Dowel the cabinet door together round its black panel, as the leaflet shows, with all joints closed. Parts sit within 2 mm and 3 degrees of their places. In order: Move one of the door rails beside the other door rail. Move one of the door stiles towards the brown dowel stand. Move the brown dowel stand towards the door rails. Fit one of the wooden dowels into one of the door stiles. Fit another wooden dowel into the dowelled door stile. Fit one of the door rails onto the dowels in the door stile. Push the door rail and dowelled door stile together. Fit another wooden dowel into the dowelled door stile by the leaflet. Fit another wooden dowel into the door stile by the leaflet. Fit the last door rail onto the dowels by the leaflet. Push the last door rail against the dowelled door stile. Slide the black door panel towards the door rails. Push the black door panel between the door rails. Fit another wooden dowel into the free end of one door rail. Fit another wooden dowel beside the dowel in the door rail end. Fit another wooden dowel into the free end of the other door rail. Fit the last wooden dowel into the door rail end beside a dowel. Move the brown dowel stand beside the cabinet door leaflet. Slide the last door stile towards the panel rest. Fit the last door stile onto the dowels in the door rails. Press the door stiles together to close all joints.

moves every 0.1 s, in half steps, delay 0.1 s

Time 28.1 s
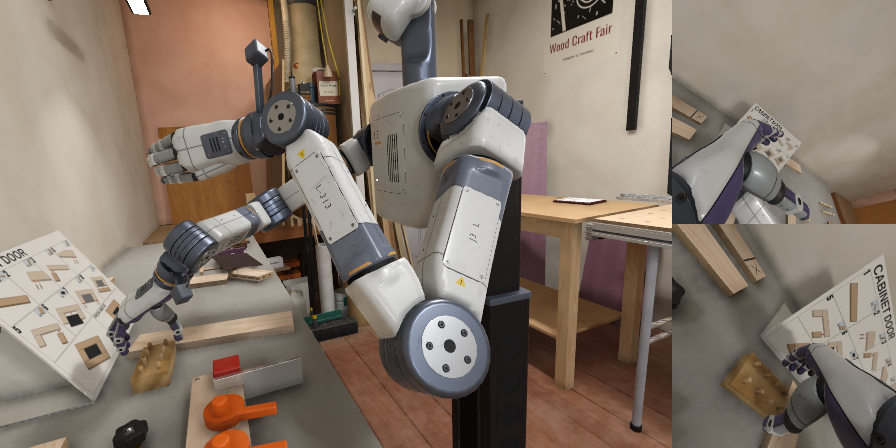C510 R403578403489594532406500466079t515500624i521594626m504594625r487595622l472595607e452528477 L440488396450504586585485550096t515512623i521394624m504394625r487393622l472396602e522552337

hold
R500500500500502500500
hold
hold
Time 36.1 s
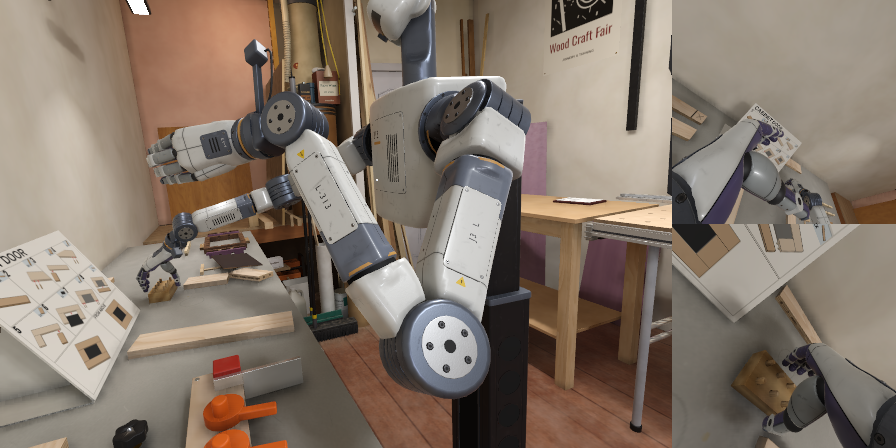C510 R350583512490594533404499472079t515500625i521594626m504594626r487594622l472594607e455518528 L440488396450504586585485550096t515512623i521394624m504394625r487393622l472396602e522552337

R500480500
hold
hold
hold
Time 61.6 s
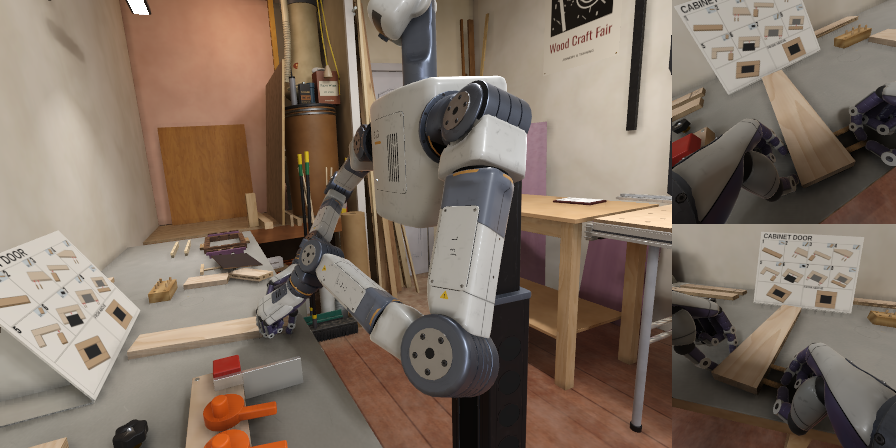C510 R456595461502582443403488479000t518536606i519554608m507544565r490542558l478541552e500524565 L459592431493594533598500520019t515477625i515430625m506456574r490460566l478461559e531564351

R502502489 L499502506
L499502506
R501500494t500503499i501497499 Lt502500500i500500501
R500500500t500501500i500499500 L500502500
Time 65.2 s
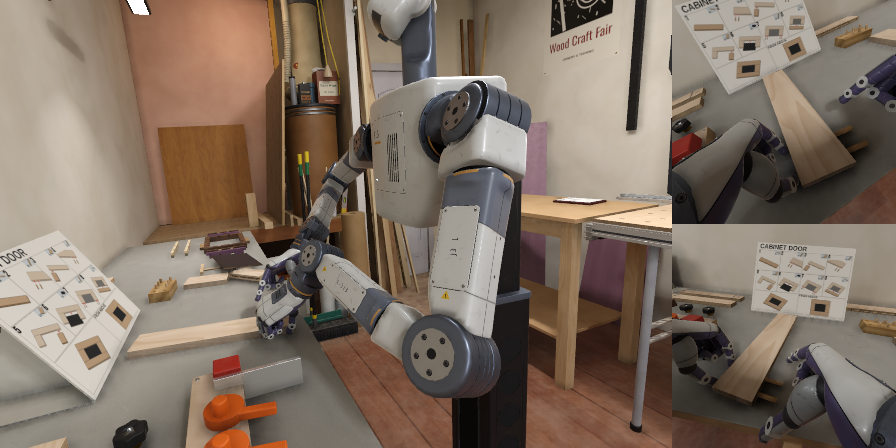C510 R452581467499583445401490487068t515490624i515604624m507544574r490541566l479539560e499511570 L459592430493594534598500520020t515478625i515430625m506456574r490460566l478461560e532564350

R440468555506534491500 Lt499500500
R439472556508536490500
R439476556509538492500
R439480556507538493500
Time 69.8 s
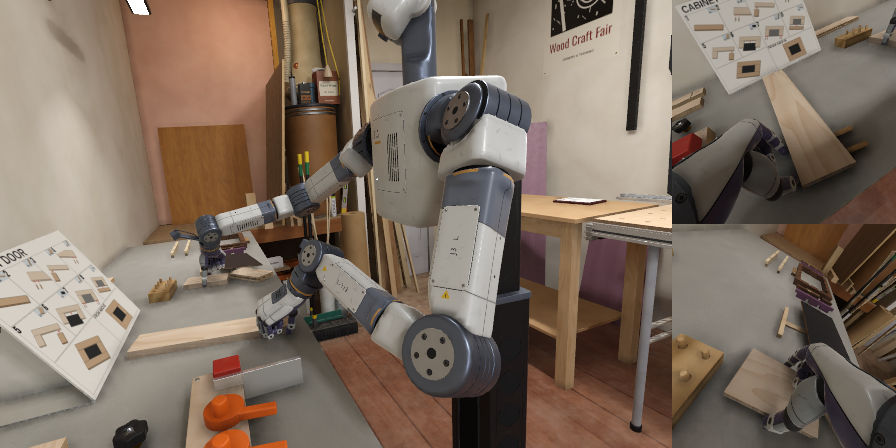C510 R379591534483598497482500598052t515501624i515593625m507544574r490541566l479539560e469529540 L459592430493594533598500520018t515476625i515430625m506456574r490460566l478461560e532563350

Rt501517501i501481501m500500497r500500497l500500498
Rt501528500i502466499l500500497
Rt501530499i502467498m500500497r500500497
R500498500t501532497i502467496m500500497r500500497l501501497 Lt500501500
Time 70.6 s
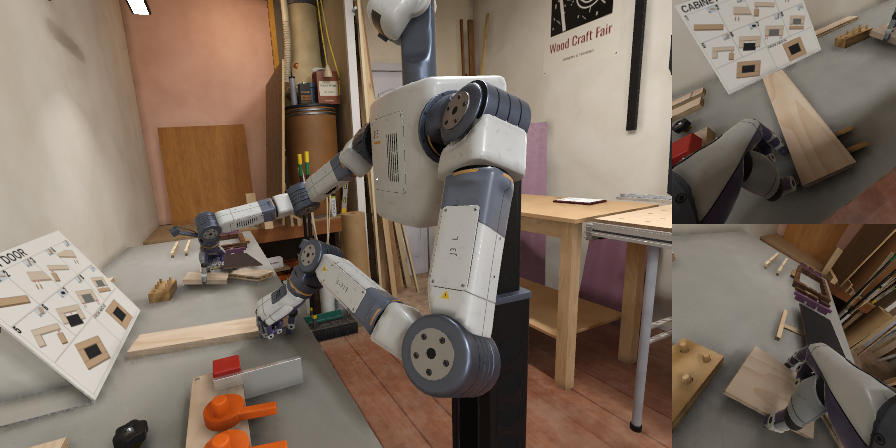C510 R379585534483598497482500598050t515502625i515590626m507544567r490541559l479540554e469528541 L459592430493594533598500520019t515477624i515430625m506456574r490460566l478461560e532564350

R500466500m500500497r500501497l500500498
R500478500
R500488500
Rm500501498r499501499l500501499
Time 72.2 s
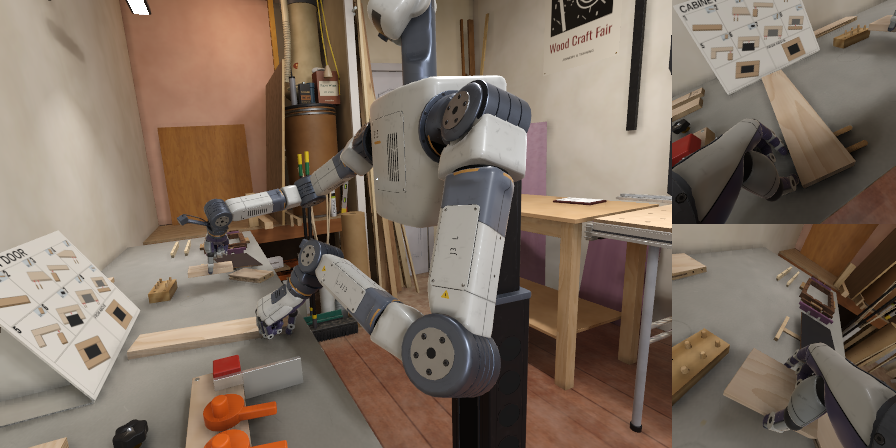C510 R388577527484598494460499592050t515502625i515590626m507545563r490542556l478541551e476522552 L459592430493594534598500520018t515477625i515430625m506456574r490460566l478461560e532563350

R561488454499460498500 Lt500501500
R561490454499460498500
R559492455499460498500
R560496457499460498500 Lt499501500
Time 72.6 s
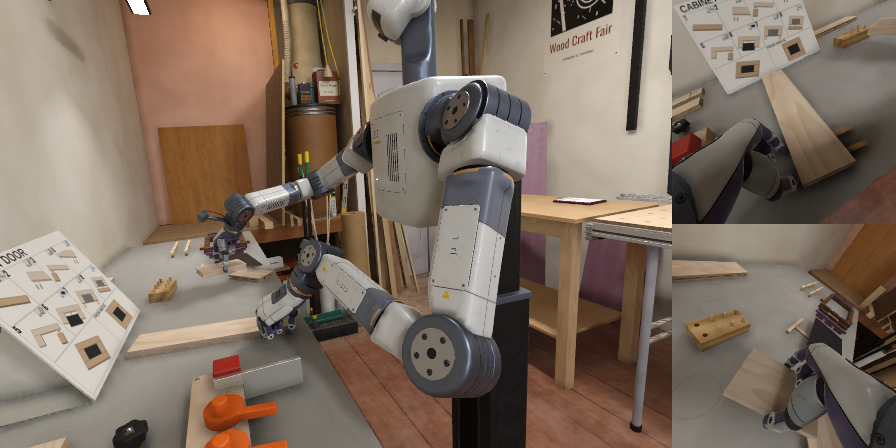C510 R401575518486598489436499577050t515502625i515590626m507545563r490542556l478541551e484517560 L459592430493594534598500520018t516476624i515430625m506456574r490460566l478461560e532563350

R560498457499458498500
R559500455500460500500
R559500455500460500500
R559500455499460498500
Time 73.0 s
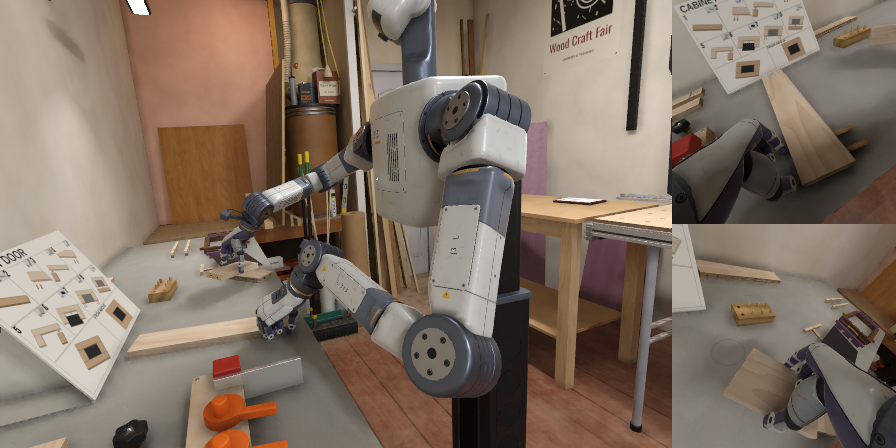C510 R413575508490599486417499555050t515502625i515590626m507545563r490542556l478541551e490511566 L459592430493594534598500520018t516476624i515430625m506456574r490460566l478461560e532563350

R559498455499460498500
R559500455499460498500 Lt498502500
R557502456498460501500
R560508457498460501500
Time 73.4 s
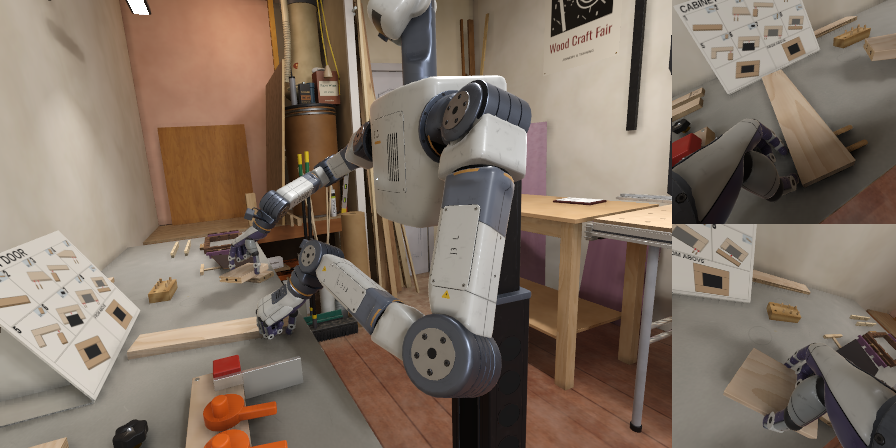C510 R427576498495599484403499526050t515502625i515590626m507545563r490542556l478541551e494506569 L459592430493594534598500520018t515477624i515430625m506456574r490460566l478461560e532563350

R559512455500460500500
R559518455499460498500
R559524455499460498500
R559528455500460500500
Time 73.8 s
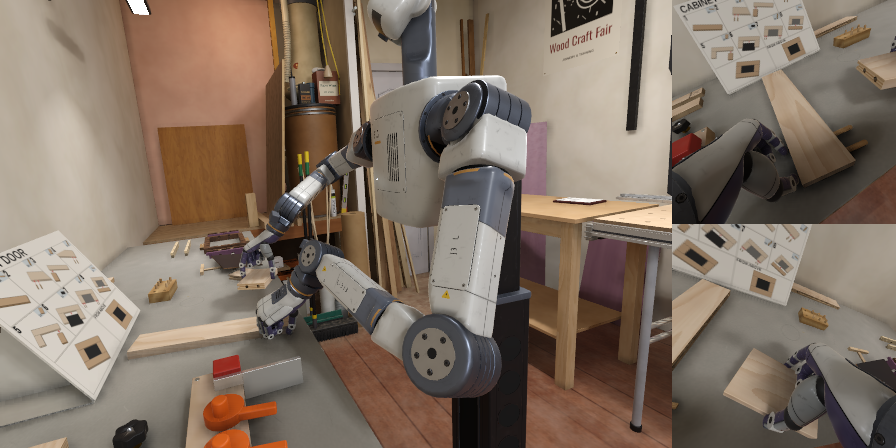C510 R439580489500599483400500498050t515502625i515590626m507545563r490542556l478541551e496505570 L459592430493594534598500520019t515477624i515430625m506456574r490460566l478461560e532563350

R557530456500462500500
R544536465500472500500
R528538477499482498500
R513536487e493518493
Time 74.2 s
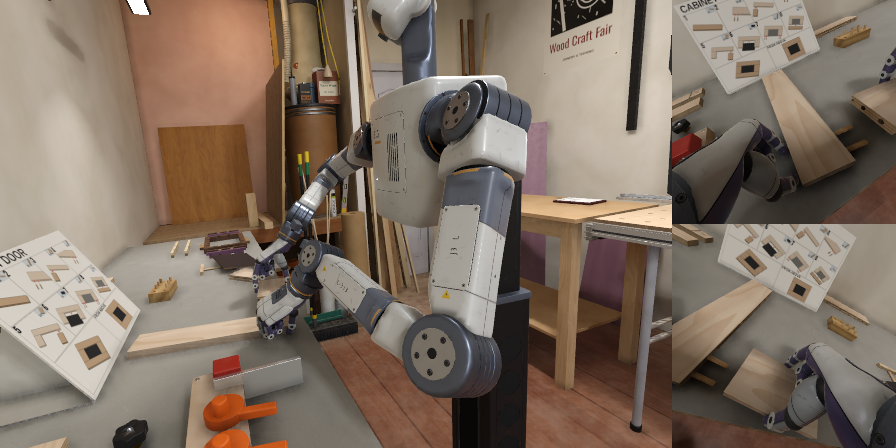C510 R447586482503599483402500481050t515502625i515590626m507545563r490542556l478541551e496509569 L459592430493594534598500520019t515477624i515430625m506456574r490460566l478461560e532563350

R504530495500496500500
R501518497
hold
hold
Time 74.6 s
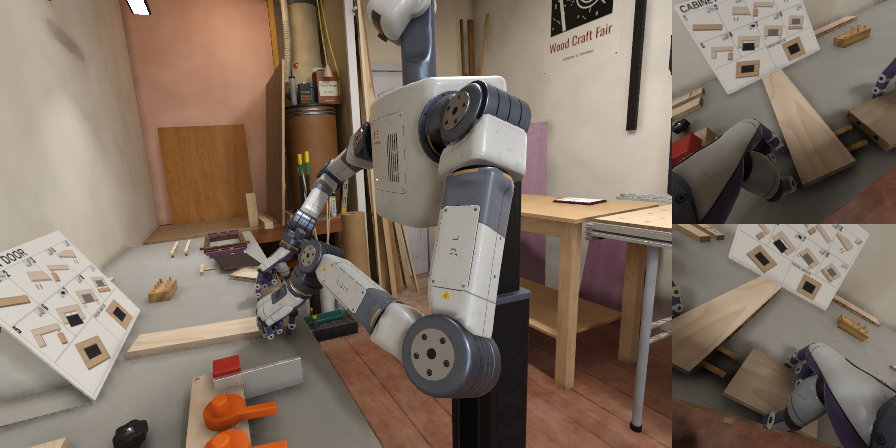C510 R448590482504599483402500479050t515502625i515590626m507545563r490542556l478541551e495511568 L459592430493594534598500520019t515477624i515430625m506456574r490460566l478461560e532563350

hold
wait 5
R502502492501504502500
R502502484502506503500 L498500501
R502502482
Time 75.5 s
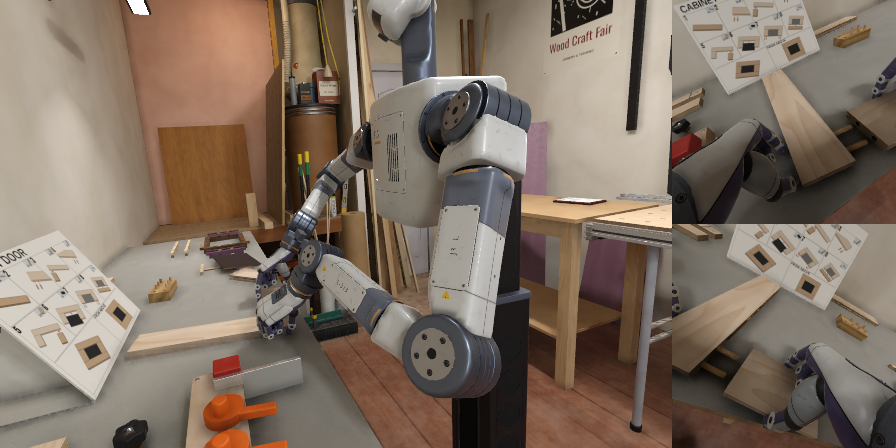C510 R448591480502599484402499482050t515502625i515590626m507545563r490542556l478541551e495513567 L459592430493594534598500520019t515477624i515430625m506456574r490460566l478461560e532563350

R501500487 L498502501
R502500489
R503500491 L501502502
R502500489 L501502504
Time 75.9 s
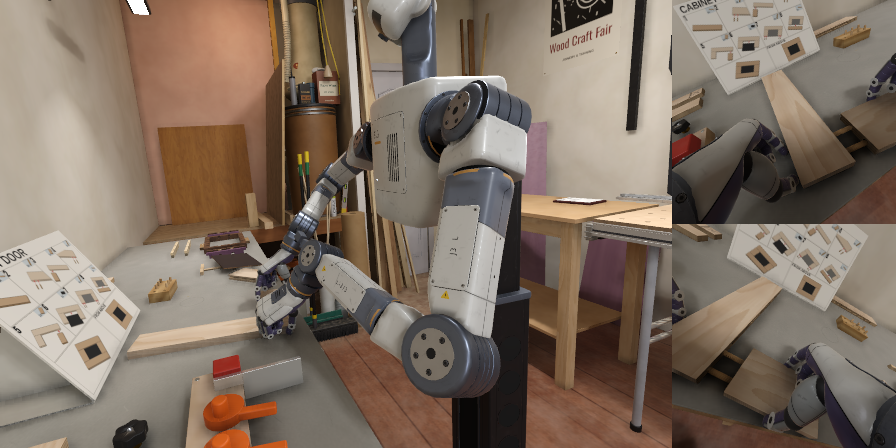C510 R448591478502599484402499482050t515502625i515590626m507545563r490542556l478541551e494516566 L459592430493594534598500520019t514477624i515430625m506456574r490460566l478461560e532563350

R502500489 L500502507
R501500487 L498502508
R502500489 L498502511t501500501
Rt505533497r500501499l500501499 Lt502500501
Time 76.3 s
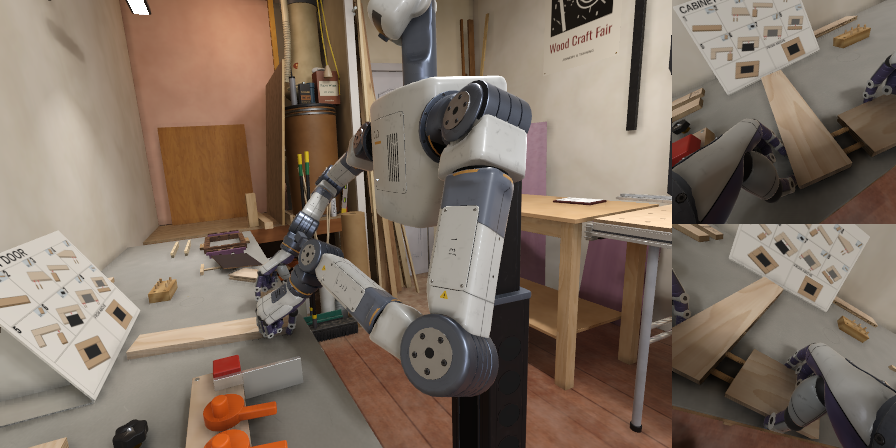C510 R448591477502599485402499482050t512502625i514589626m507545563r490542556l478541551e493518565 L459591431493594533598500520019t512477624i514430625m506456574r490460566l478461560e531564351

hold
R501500497 L500502500t504500500i501500500
R499500503t505525500i502476499 L503502493
Rt501509501i500492501 L503502493t504500500
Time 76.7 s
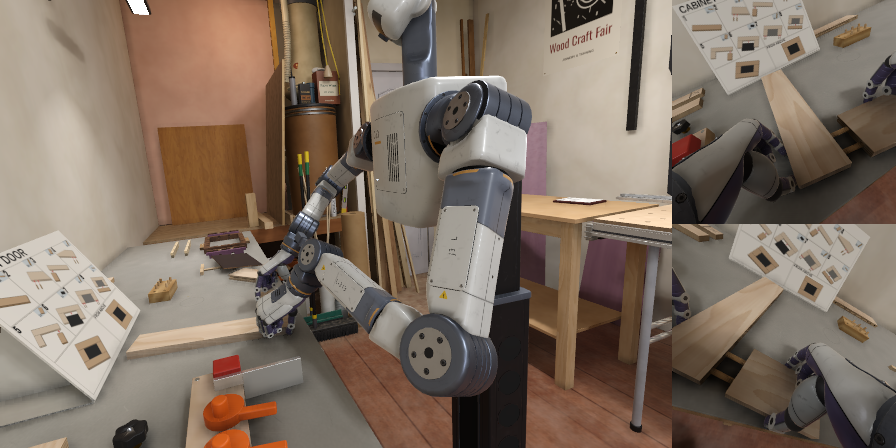C510 R448591477502599484402499482050t514502625i515589626m507545563r490543555l478542550e494517565 L459592430494594533598500520019t514477625i515430625m506456574r490460566l478461560e532564350

Rt498499500i499501500
R500500500t498497500i500503500
Rt499495500i500505500
R499500503t501493499i501508499m500499505r500497503l500499501
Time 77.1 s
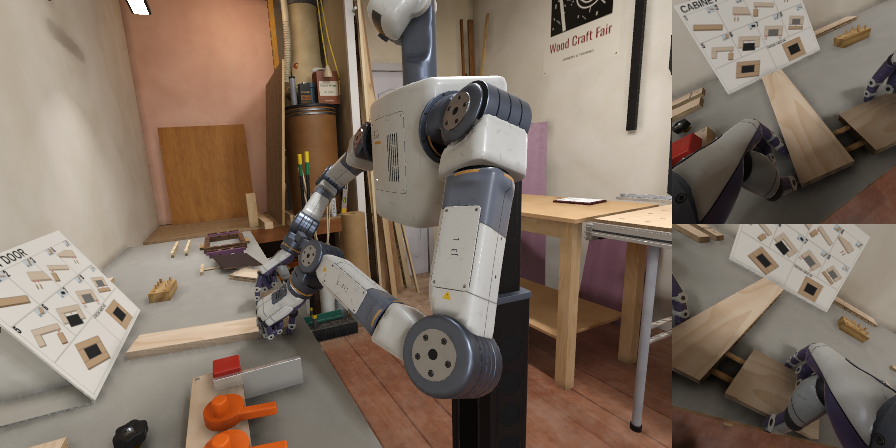C510 R448591477502599484402499482058t513497625i514595626m507545563r490543556l478542550e494517566 L459592430493594534598500520019t516477625i515430625m506456574r490460566l478461560e532564350

Rt502495499i501507499m500498507r500498506l501498505
Rm500498508r500499505l500498504
Rt501499500m500500506r500500503l501499506 Lt499500500
Rm500501504r500501504
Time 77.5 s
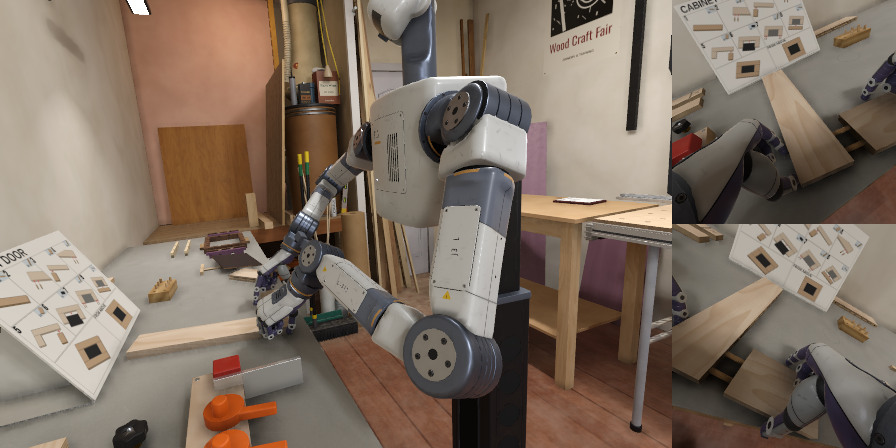C510 R448591477502599484402499482064t514493624i515600625m507543571r490541561l478540555e494517566 L459592430493594534598500520019t516477625i515430625m506456574r490460566l478461560e532564350

Rl501499504
Rm500500502r500500502l500500502
Rr500500502l500500501
hold
R500486500r500499501
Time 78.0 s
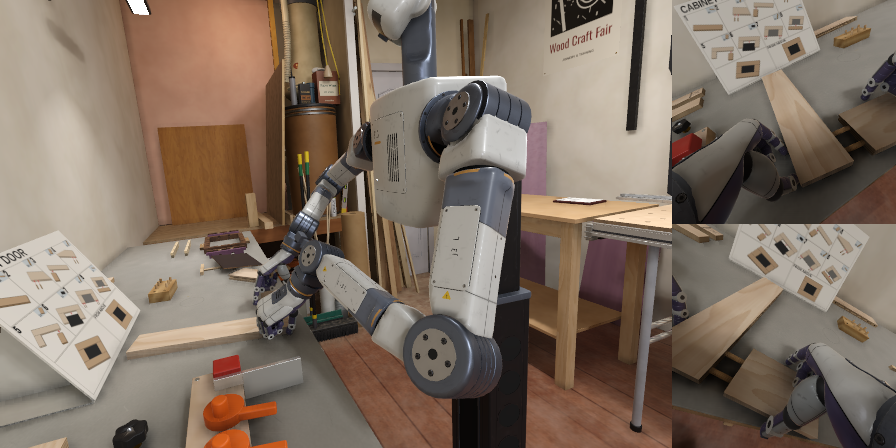C510 R448591477502599484402499482064t515493624i515600625m507543574r490541565l478539559e494517566 L459592430493594534598500520019t516477625i515430625m506456574r490460566l478461560e532564350

R500462500r500499501 Lt499500499
R500448500
R500454500
R500470500
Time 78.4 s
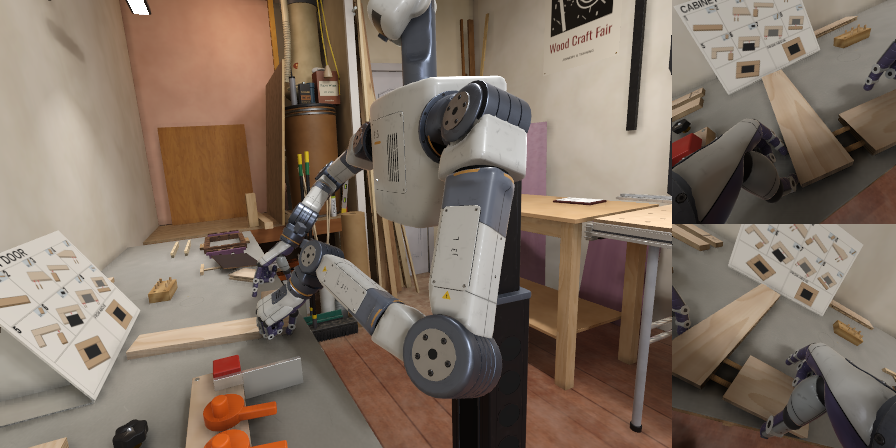C510 R448582477502599484402499482064t515493624i515600625m507543574r490540566l479539559e494513567 L459592430493594534598500520019t515477624i515430625m506456574r490460566l478461560e532564350

Lt500500501
hold
R499500498
hold
hold
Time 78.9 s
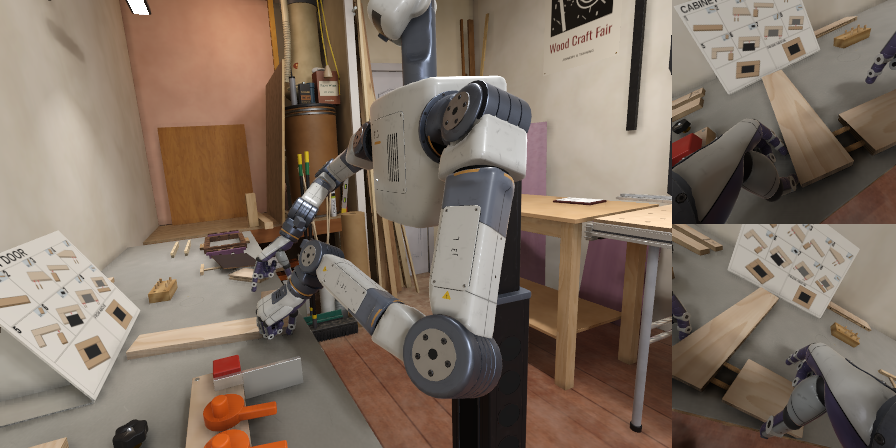C510 R448581477502599484402499482064t515493624i515600625m507543574r490540566l479539559e494512567 L459592430493594534598500520018t515477625i515430625m506456574r490460566l478461560e532564350

hold
R494506531494500499500t500512500i500487500 L499502496
R490514564486500497500 L497502492
R487518595479500495500t500511500i500488500
R486518604477498494500t500510500i500488500 Lt499500499
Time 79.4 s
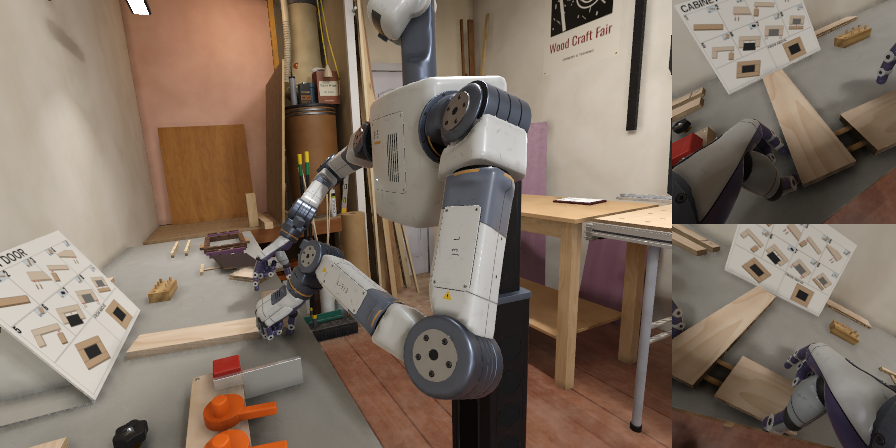C510 R447583487503597476402499482046t515505625i515587625m507543574r490540566l479539559e499499572 L459592429493594534598500520019t516477625i515430625m506456574r490460566l478461560e532563349

R488528583481498493500t500512500i500487500
R492542549488498496500t500511500i500488500
R498540516493500497500t500509500i500495500 Lt499500500
R501530497t500508500i500495500
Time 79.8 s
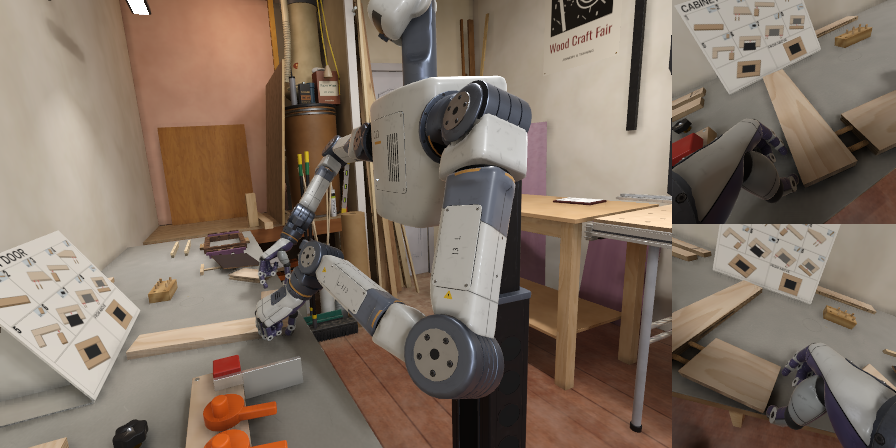C510 R445590499507594467402500481026t515517625i515573625m507543574r490540566l479539559e501493573 L459592429493594534598500520019t516477624i515430625m506456574r490460566l478461560e532563349

R502516492t501505499i501492499m500500499r500500499
Rt500502500i500497500m499500500r500501500
R501500497t501507499i501493499m500500499r500500499 L499502503
R501500494t501517496i502485496m500500497r500500497l500500498 L498502504
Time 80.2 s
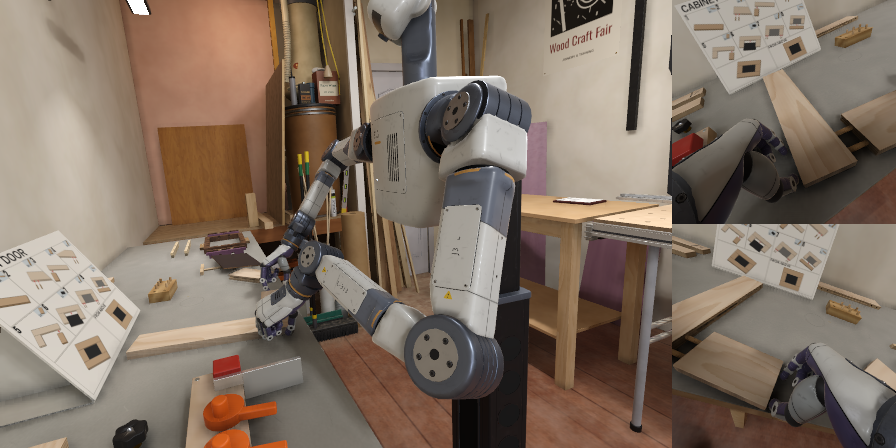C510 R445592498507594467402500481019t515522624i516568625m506543574r490541566l479539559e501495573 L459592429493594534598500520019t515477624i515430625m506456574r490460566l478461560e532563349

R503500491t500501500i500502500m500501500r500500501l500500501 L499502506t499500501
R503500486r500500501l500500501 L498502508
R504500481t499490502i498512502m500500502r500500502 L499502510
R504500478t500493501i498507501 L499502510t501500500
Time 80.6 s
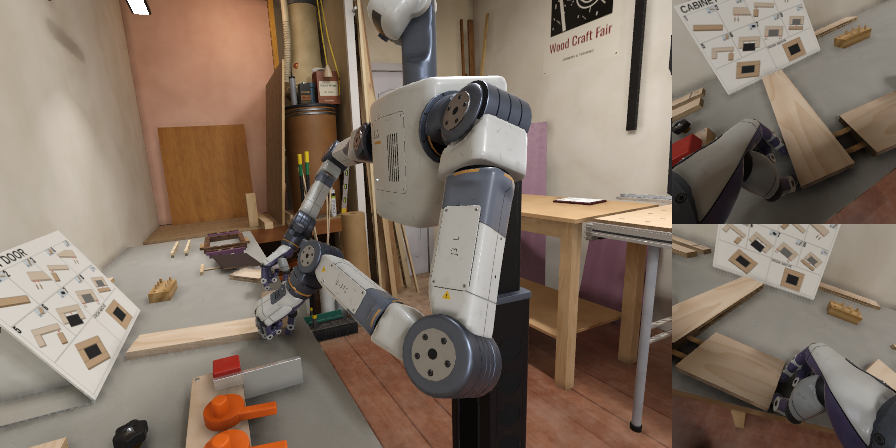C510 R446592496506594467402500481015t514526624i515567624m506544574r490540566l478539560e500496573 L459591430493594533598500520018t513476625i515430625m506456574r490460566l478461560e532564350

R507500471i499507502 L501504509
R510500464t503495501i500507502 L502504511t503501500
R514502457 Le496500501
R515502451t505497501 L505504514
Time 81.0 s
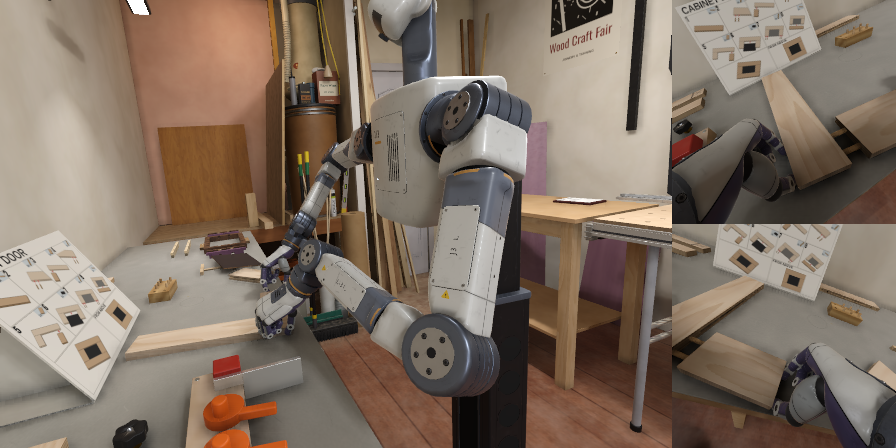C510 R447591494505595469402500483019t512523624i514570626m507543574r490540566l478539560e500498572 L459591430493594532598500521018t513476624i514429625m506456574r490460566l478461560e532564351

R519502449 L506504516t504501500
R519502449t507497501 Lt505502500
R519504449t508496501i501503500 L505504521t505503501i502502501
R517504450t509496501i502502500 Lt506503501i502503501
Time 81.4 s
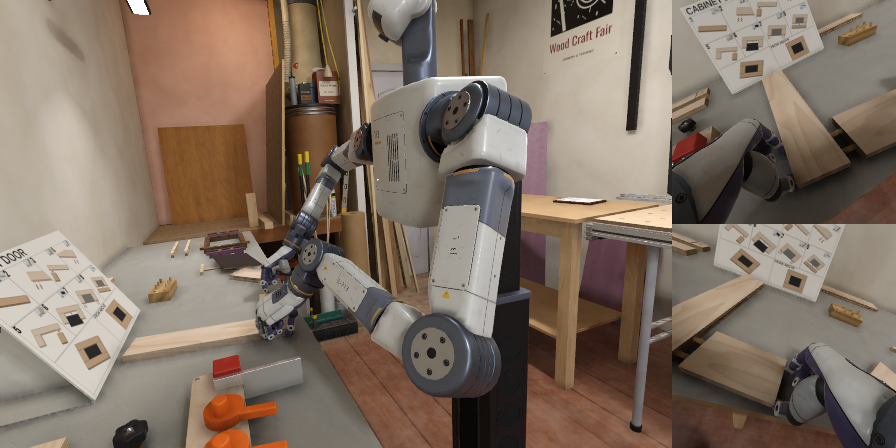C510 R448591491504595470401499484018t511524624i514572626m507543574r490540566l478539560e499501572 L459591429492595531598501522018t512475624i514428625m506456574r490460566l478461560e532563350

R516504453t510495501 L503504527
Rt511495501 L503504529506508498500t507505501i502504500
Rt512494501i502500501 L503504529t508505501i503505499
Rt509497501 Lt509506501
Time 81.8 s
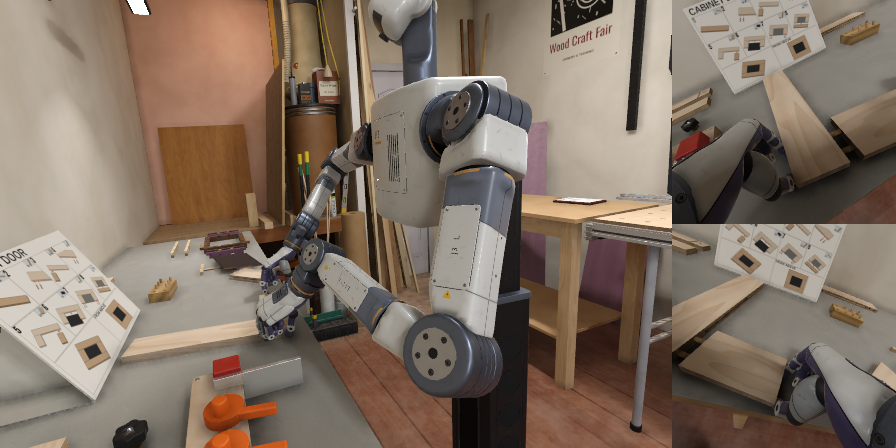C510 R448591490504595471401499485019t510525624i514573625m507543574r490540566l478539560e499502572 L459591428492595530597501522018t512474624i514427626m506456574r490460566l478461560e532563350

Rt506504500i502495500m500500499r500500499l501500499 Li503506499
R517502457t505508499i502491499m500500497r500500497l501500497 L507504532t510506501
R520502455t505506499i502492499 L509502535i503507500
R522504454t505503500i502493499m500500497r500500497 L511502538t505500501i502505500
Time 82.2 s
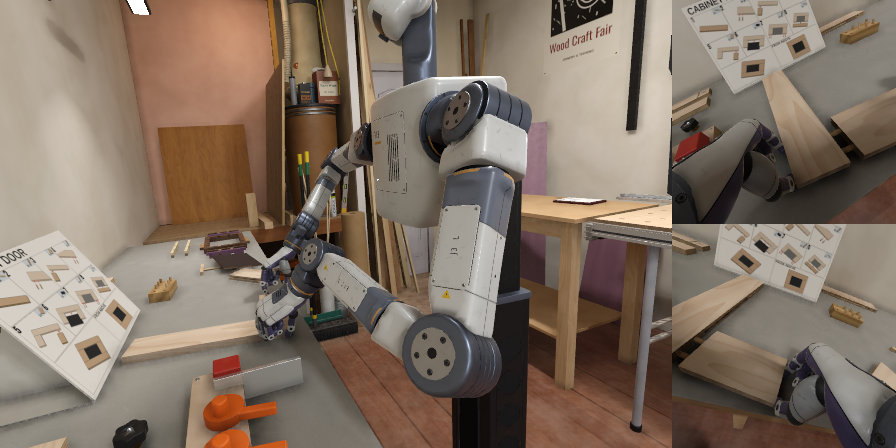C510 R448591489504596471401499485016t510527623i514574626m507543572r490540564l479539557e499502572 L460592428492595530597501523018t512475624i514427625m506456574r490460566l478461560e532564350

R521504452t506501500i502494499m500500497r500500497l500500498 L510504539t504494500i502509499m500500498r500500498l501500498
R520502451t506499500 L508504540t503493499i502511498m500500497r500500497
R520502451t506500500r500501498l500501498 L505504540t504497499i503511498m500500497l501500497
Rt506503500i502488499m500501499 L504504541t504500500i502510499m500500497r500500497
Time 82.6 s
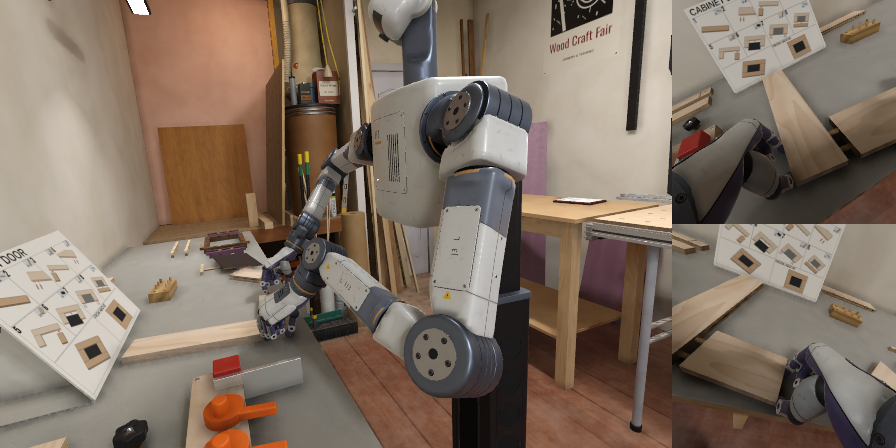C510 R449591489503596471401499486016t509528623i513575625m507543569r490540561l479540555e499503571 L460592428492595529597501524015t511471623i513424625m506456571r490460564l479461557e532564351

R518502452t506508499i503484498m500501498r500501498l500501498 Lt504501500i502509499m500500497r500500497l500500498
Rt507512498i504480496m500500497r500501498l500501498 Lt505497500i503513499m500500497r500500497l500500498
Rt507509498i504481496m500500497r500501497l500501498 Lt505494499i503517498m500500497r500500497l500500498
Rt506504499i503484497m500500497l500501498 Lt505493499i503518497m500500497r500500497l500499498
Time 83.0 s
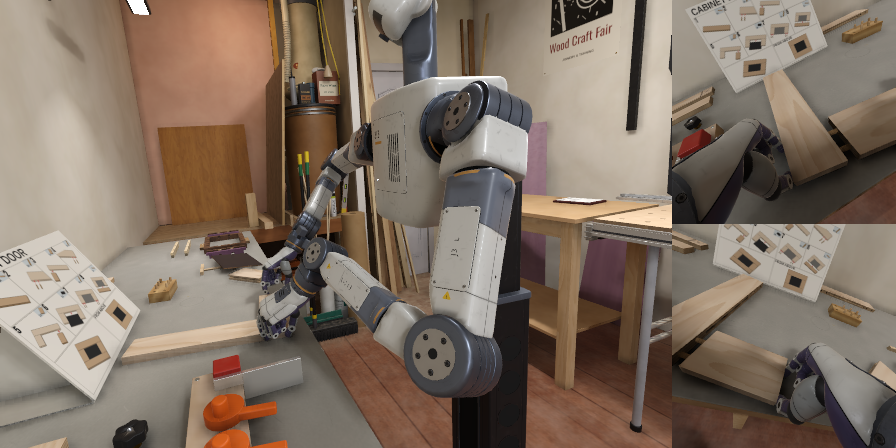C510 R449591488503596471401499487011t510534622i513575625m507544566r490542559l478541553e499503571 L460592428491595529597501524015t511471623i513424625m506456568r490460561l479461555e532564351

Rt506500500i503486498 L504504538
R518502462t505496501i502489499m500500501r499500501l501499501 L504504531t505498500i503514498m500500501r500500501l501500500
R514502474t505491502i502495500m500500506r500499504l501498503 L506502523t504506501i502507499m500500505l501502503
R510502483t505487503i501498500m500499509r500497506l501498506 L506502513t504511502i502502500m500500506r499499505l500501506
